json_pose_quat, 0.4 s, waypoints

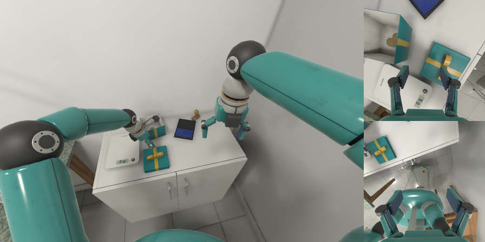R 427 -100 352, 0 0 -100, 0 -100 0, 96. L 574 203 108, 28 -15 -95, -77 -63 -13, 71. Camera 142 5 700, 70 5 -71, 7 -100 0
{"right": {"position": [0.427, -0.100, 0.352], "rotation": [0.000, -1.000, 0.000, 0.001], "gripper": 0.096}, "left": {"position": [0.574, 0.203, 0.108], "rotation": [0.007, 0.887, -0.432, 0.161], "gripper": 0.071}}

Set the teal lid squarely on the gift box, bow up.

{"right": {"rotation": [0.000, -1.000, 0.000, 0.000]}, "left": {"position": [0.510, 0.195, 0.093], "rotation": [0.005, 0.832, -0.534, 0.152]}}
